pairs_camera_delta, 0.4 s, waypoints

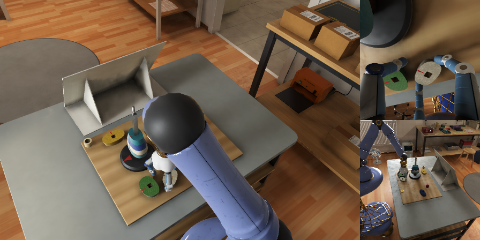R -52 193 940, -6 67 74, 96 24 -13, 68, tips 0 -39 146, 39 19 146, -39 20 147. Base. Camera 861, 6 -66 -74

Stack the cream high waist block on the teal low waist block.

position x=+0 y=-2 z=-2 grip=-17 thumb thumb_x=+0 thumb_y=+3 thumb_z=+0 index index_x=-10 index_y=-3 index_z=-2 middle middle_x=+10 middle_y=-3 middle_z=-2 | base forward=+0 left=+0 turn_left=+0.0
